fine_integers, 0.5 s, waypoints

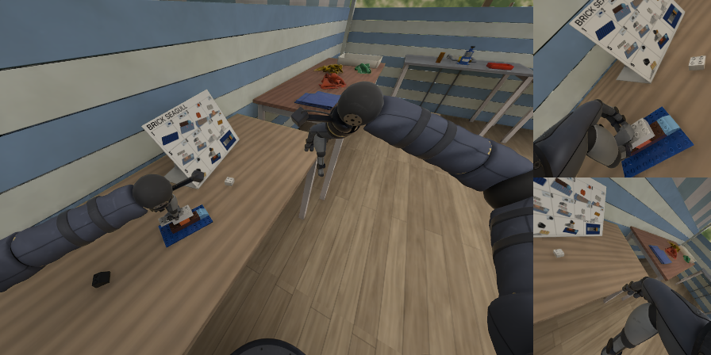R 547 -196 242, 0 0 -100, 100 0 0, 96, tips 15 -12 123, 21 106 124, 4 106 125, -13 107 122, -28 104 102. L 530 242 80, 1 1 -100, -85 -53 -1, 23, tips 14 -27 124, 23 -65 125, 6 -65 124, -10 -41 58, -22 -41 53. Base. Camera 133 -10 560, 74 -8 -67, -11 -99 0
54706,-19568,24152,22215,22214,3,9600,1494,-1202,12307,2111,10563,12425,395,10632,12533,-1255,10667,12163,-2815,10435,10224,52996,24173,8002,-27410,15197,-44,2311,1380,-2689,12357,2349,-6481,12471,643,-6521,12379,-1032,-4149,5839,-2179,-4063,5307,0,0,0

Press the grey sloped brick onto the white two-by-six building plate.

54733,-19556,24162,22216,22214,-2,9600,1492,-1200,12307,2112,10562,12425,393,10631,12533,-1256,10666,12164,-2816,10434,10224,52845,24237,8206,-27447,15208,32,2984,1289,-2282,12381,2357,-6834,12477,644,-6935,12404,-1032,-4249,5739,-2209,-4175,5160,1,0,5
